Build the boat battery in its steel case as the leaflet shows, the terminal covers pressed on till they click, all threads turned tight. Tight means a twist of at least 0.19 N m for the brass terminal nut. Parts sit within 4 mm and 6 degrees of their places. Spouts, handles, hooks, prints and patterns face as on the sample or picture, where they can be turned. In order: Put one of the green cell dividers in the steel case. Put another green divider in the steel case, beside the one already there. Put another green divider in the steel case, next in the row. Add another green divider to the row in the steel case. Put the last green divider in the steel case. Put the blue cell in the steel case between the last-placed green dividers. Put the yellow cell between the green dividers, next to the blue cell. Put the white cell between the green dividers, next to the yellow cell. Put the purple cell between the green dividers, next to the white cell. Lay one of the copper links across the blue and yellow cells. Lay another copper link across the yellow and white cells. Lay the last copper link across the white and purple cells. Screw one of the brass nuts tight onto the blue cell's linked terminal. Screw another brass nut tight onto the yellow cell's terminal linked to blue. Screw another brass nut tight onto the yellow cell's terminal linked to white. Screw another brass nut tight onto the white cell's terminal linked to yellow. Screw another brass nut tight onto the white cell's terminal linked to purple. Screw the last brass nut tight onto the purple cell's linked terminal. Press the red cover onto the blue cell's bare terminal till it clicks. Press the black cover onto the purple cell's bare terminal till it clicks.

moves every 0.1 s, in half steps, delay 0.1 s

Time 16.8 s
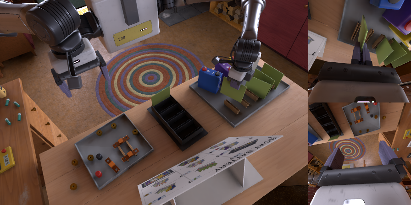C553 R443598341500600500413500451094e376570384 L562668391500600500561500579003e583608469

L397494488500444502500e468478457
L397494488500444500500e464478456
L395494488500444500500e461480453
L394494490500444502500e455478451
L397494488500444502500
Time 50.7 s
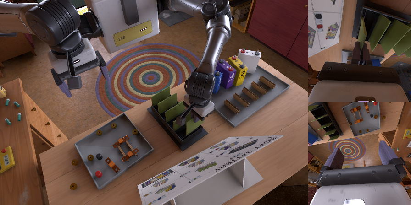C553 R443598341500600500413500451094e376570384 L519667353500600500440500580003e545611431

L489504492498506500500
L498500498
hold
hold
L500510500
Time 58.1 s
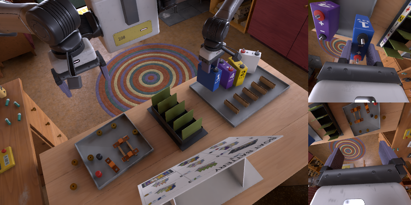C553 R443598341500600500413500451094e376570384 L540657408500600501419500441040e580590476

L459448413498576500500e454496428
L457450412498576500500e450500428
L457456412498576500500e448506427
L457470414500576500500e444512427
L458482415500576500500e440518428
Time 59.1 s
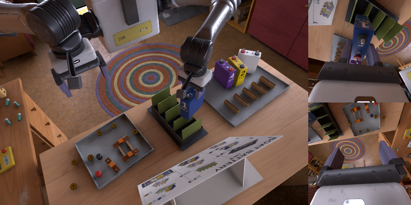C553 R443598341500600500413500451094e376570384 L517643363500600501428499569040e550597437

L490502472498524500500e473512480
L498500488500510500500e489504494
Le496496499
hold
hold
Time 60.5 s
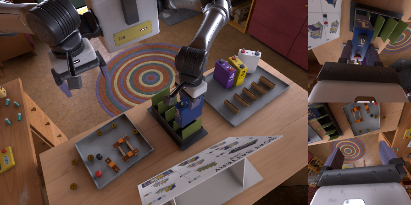C553 R443598341500600500413500451094e376570384 L513645357500600500444500583040e543600432

L502516500
L500520500
L500526500
L500534498
L500538498
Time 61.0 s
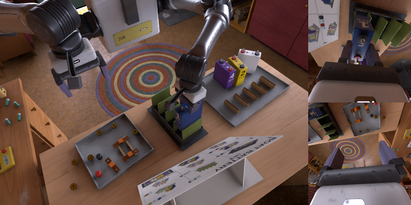C553 R443598341500600500413500451094e376570384 L514652357500600501444500583040e545604432

L500538500
L500532500
L502526498
L500520498
L500514498
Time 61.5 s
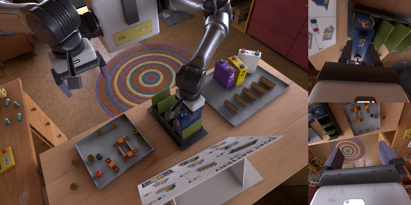C553 R443598341500600500413500451094e376570384 L514663357500600501444500583040e546609431

L500514500
L500522500
L500526498
L500524498
L500518498
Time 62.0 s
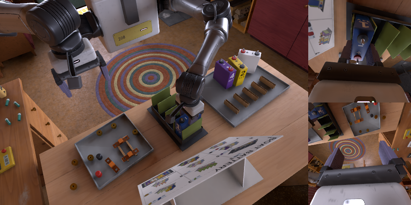C553 R443598341500600500413500451094e376570384 L514670357500600501444500583040e546613431

L500510500
hold
hold
L500500500500500500510
L500500500500500500507
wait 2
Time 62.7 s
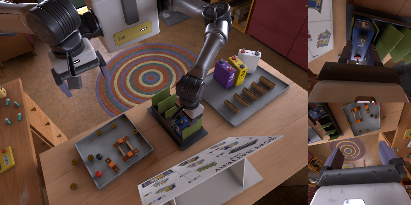C553 R443598341500600500413500451094e376570384 L514674357500600500444500583040e546615430

hold
L500502500
hold
hold
hold
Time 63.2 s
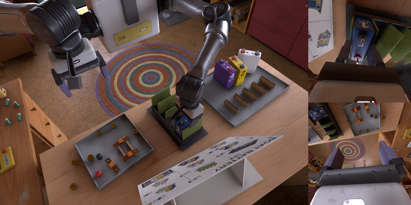C553 R443598341500600500413500451094e376570384 L514674357500600500444500583047e546615430

hold
hold
L500504502
hold
hold
L505478507500498500500
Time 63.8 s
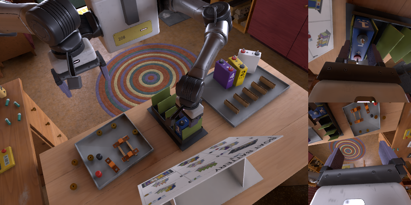C553 R443598341500600500413500451094e376570384 L514674357500600500444500583047e546615431

L513454518500492500500
L533446537500480500500
L550458556500472500500e559454550
L560476568500466500500
L563490575502462500500
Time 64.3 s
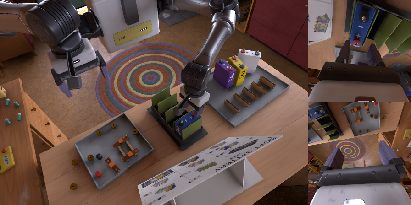C553 R443598341500600500413500451094e376570384 L521663366500600500431500573047e558605441

L565498575502460500500
L565500575500462500500
L565500575500462500500
L565500575502462500500
L565500575502462500500
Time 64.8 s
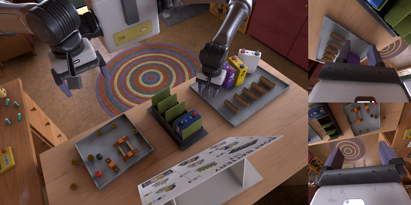C553 R443598341500600500413500451094e376570384 L539663386500600500410500544047e576602461

L563502575500462500500e544492580
L563500575500462500500e540492581
L565500575502462500500e538498585
L565500575502462500500e534502584
L563502575500462500500
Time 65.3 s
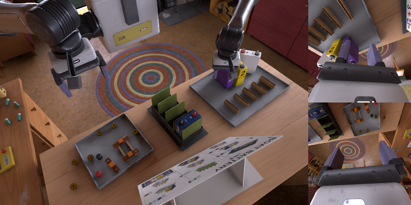C553 R443598341500600500413500451094e376570384 L556663406500600500400500509047e587601483

L563500575500462500500
L563502575500462500500
L560504570500464500500
L553508563502468498500
L541510547502476498500
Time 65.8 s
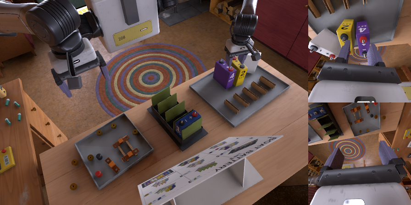C553 R443598341500600500413500451094e376570384 L572664424500600499403499478047e592605502

L528512531500484500500e503506535
L514508516500492500500
L505502505
hold
L500500498500500500500
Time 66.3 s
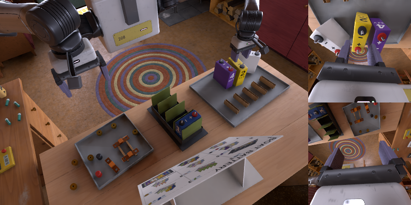C553 R443598341500600500413500451094e376570384 L578666432500600500406500465047e593607511

hold
hold
hold
L500498500
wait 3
L500520500
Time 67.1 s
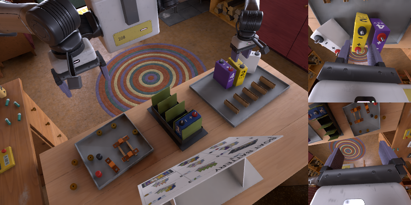C553 R443598341500600500413500451094e376570384 L578665431500600500406500465047e593607511

L500538500
L498542500
L498534500
L500520500
hold
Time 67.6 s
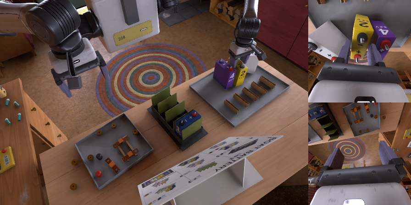C553 R443598341500600500413500451094e376570384 L578674431500600500406500465047e594610509

hold
L500498500500500500460
L500500500500500500460
L500500500500500500460
hold
L500500500500500500460
L500500500500500500490
L500494500500500500490
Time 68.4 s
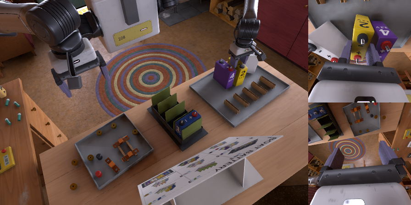C553 R443598341500600500413500451094e376570384 L578674431500600500406500465040e594610510

L500472500500500500490
L500440498
L501406494498498500500
L499382494e491458509
L493376493500494500500e488450500
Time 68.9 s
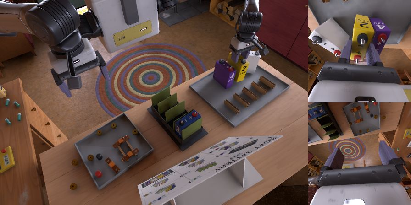C553 R443598341500600500413500451094e376570384 L578664431500600500407500464040e593607511

L488384486500490498500e485450490
L470408471498478498500e484454469
L452432454498466500500e481452453
L434462439500454500500e478456432
L424484430500444500500e472460417
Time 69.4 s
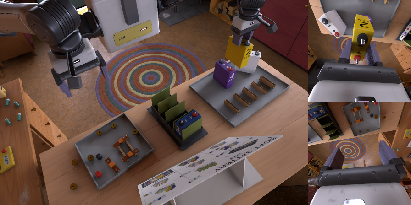C553 R443598341500600500413500451094e376570384 L571638426500600500414500450040e589595505

L416498426500440500500e465460412
L417500424500440500500e459462411
L418502425500440498500e453466410
L417504424500440498500e449470409
L417504424500440500500e443474412
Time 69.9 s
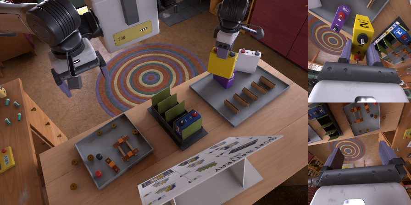C553 R443598341500600500413500451094e376570384 L550638406500600500452500412040e580585482

L418502425498440500500e438476416
L418504425498440500500e432480417
L418504427500440500500e426484418
L418504425500440500500
L418502425500440500500
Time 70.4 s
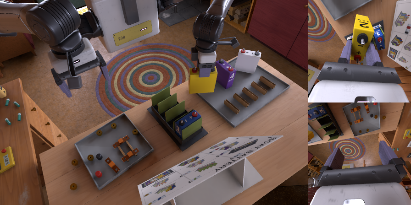C553 R443598341500600500413500451094e376570384 L525641385500600501512501401040e558579454

L424502430498444500500
L432504439498450498500
L450506454500462498500
L466508469500474500500
L486502484500486500500
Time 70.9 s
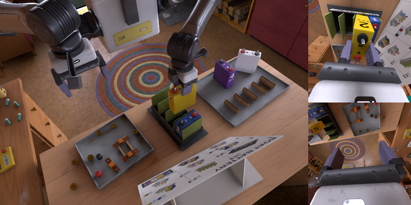C553 R443598341500600500413500451094e376570384 L507644369500600500553500415040e541581440

hold
hold
L502494498
L500496498
L500504498
L502512500
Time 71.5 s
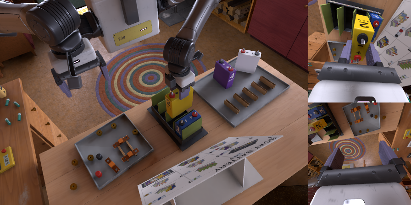C553 R443598341500600500413500451094e376570384 L506645368500600500556500417040e540582440

L502516500
L502516498
L500520498
L500524498
L500534500
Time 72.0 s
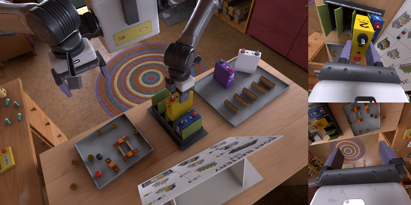C553 R443598341500600500413500451094e376570384 L506651368500600500556500417040e541584438

L502540500
L500538500
L500532498
L500526498
L502518500
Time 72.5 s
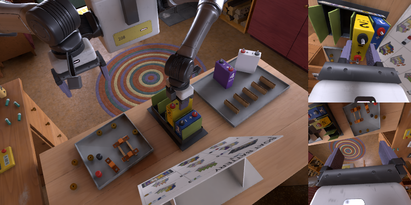C553 R443598341500600500413500451094e376570384 L506662368500600500556500417040e541589436

L500514500
L500516500
L500522500
L500526498
L500524498
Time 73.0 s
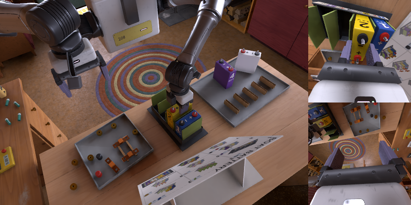C553 R443598341500600500413500451094e376570384 L506669368500600500556500417040e542592435

L500518500
L500508500
hold
hold
L500502500500500500510
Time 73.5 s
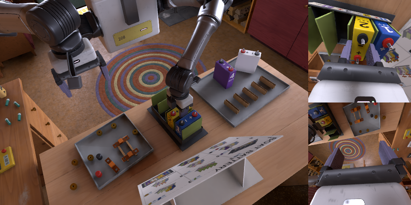C553 R443598341500600500413500451094e376570384 L506674368500600500556500417040e541595434

L500502500500500500507
hold
hold
L500502500
hold
hold
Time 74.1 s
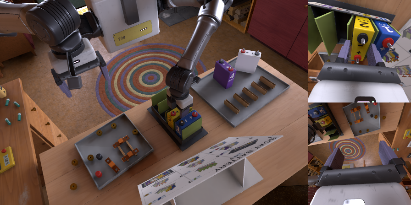C553 R443598341500600500413500451094e376570384 L506674368500600500556500417047e542595434

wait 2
L507478505500502500500
L516454515500506500500
L539448534500512500500
L561460552500518500500
L575474566500524500500
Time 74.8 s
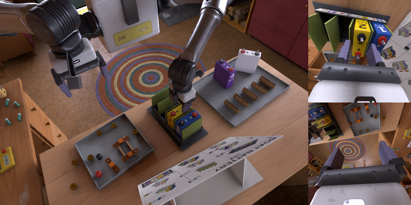C553 R443598341500600500413500451094e376570384 L510666371500600500552500415047e546590438

L580486571500526500500
L582496573502526500500
L582500571502526500500e565492575
L582500571500526500500
L582500573500526500500e570514584
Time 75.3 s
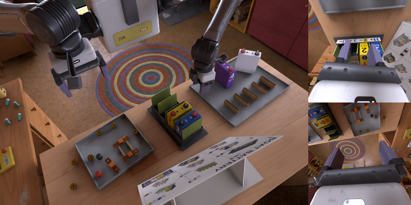C553 R443598341500600500413500451094e376570384 L531663390500600500531500405047e565585457

L582502573502526500500e573532588
L582502571502526500500
L582502571500526498500e556534594
L582500573500526498500e554542597
L582500573500526500500e544538598
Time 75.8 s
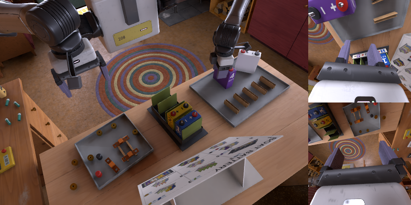C553 R443598341500600500413500451094e376570384 L553663409500600500507500400047e583592481

L582500571500526500500
L582502571502526500500e528540595
L582502573502526500500e524550595
L582500573500526498500
L580500571500526498500
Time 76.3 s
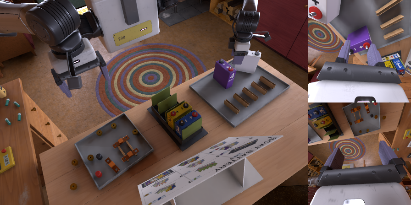C553 R443598341500600500413500451094e376570384 L575663429500600500483500402047e592603507

L575504566500524500500
L568508559500522500500
L550510544500516500500
L534512529500510500500
L516508515
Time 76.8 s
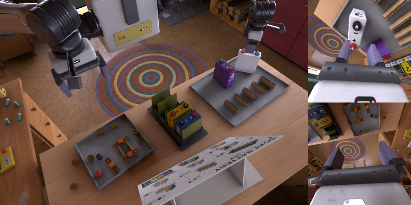C553 R443598341500600500413500451094e376569384 L594664445500600500463499407047e593612527

L505504505502502498500
hold
L500500498500500500500
L498504500
L498520500
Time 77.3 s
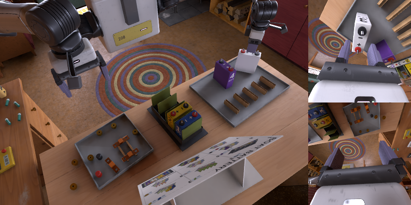C553 R443598341500600500413500451094e376569384 L596665447500600500460500408047e593613528

L500536498
L500540498
L500534500
L500518500
L500506500
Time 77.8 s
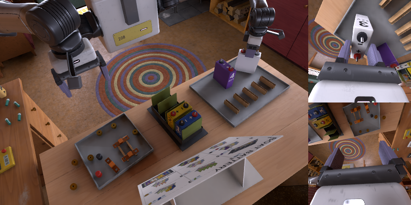C553 R443598341500600500413500451094e376569384 L596674447500600500461500408047e593616527

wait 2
L500500500500500500460
L500500500500500500460
L500500500500500500460
L500500500500500500460
L500500500500500500490
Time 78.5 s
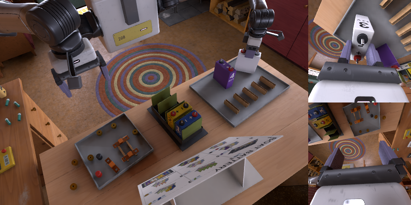C553 R443598341500600500413500451094e376569384 L596674447500600500461500408040e593616527

L500500500500500500490
L498484500500500500490
L498458500
L489426490500508500500
L475404476500518500500
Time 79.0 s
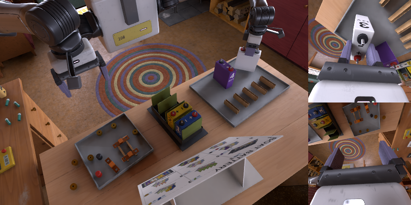C553 R443598341500600500413500451094e376570384 L595669447500600500460500408040e593615528

L457400463498528498500
L444408457498536498500
L436418454500542500500
L433420451500542500500
L429428449498544500500e489452442
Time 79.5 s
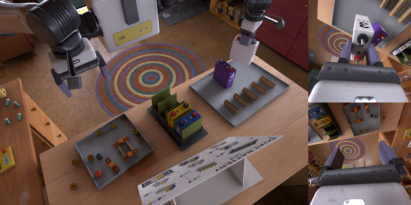C553 R443598341500600500413500451094e376569384 L580645436500600501431501427040e592604516

L423442446498548500500e486452435
L418462441500552500500e485460427
L415482436500556500500e482468418
L411494436500556500500e479476414
L411498436500556500500e475480411
